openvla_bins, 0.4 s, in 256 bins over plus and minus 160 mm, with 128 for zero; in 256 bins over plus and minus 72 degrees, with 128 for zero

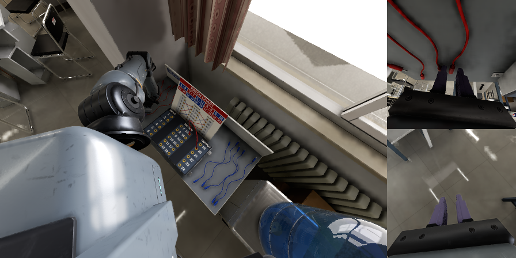R -430 470 809, -51 40 77, -29 -91 28, 24. L -405 -117 1035, -51 51 69, 40 85 -33, 24. Base. Head 74 69. Camera 1745, 0 -36 -93

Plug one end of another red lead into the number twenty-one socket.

128 128 128 128 128 128 65 128 129 132 128 128 128 64 128 128 128 128 128
